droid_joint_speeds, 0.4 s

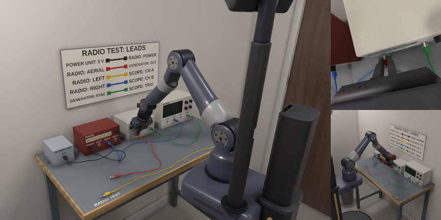R joints 7 55 80 -1 18 2, 649 -70 54, 43 -6 -90, -13 -99 0, 13. Torso joints 577. Base. Camera -333 875 744, 59 -72 -37, -76 -65 4

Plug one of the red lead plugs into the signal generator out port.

[0.00, 0.07, -0.13, 0.00, 0.02, 0.00, 0.94, 0.000, -0.001, 0.000, 0.001]
